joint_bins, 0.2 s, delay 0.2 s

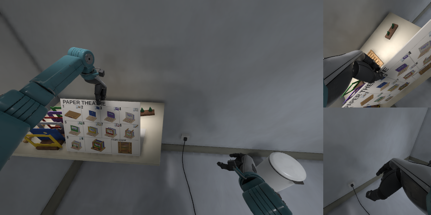R joints -6 32 -24 137 -17 -77 106, 409 -222 928, 52 38 -77, 60 -80 1, 38, tips 15 10 125, 15 83 125, 6 43 74. L joints 81 38 -56 51 60 -96 8, 570 395 1037, -50 5 -86, -87 -5 50, 0, tips 15 -41 124, 22 -53 125, 4 -53 126. Torso joints 360. Base. Camera 134 12 1425, 75 11 -66, 14 -99 0

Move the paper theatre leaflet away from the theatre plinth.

128 128 128 129 128 128 128 103 128 128 128 128 128 128 128 128 128 123 144 126 158 137 130 142 0 128 128 128 128 128 128 128 128 128 128 128 128 128
